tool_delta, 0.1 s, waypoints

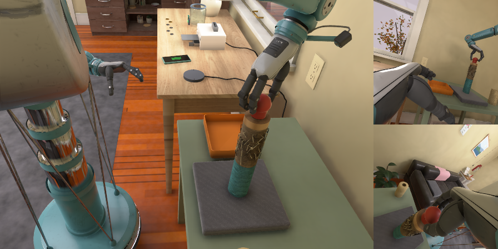R 176 328 472, 0 100 0, -80 0 -60, 47, tips 15 16 124, 21 78 126, 4 77 125. L -203 518 828, 48 36 -80, -86 36 -36, 96, tips 15 12 123, 21 -106 124, 4 -106 125. Base. Camera 674, 3 64 76, 100 -4 0

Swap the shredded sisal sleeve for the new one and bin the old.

R501500500500500554501t500500500i499500500m500500500 L500500500 B500500500
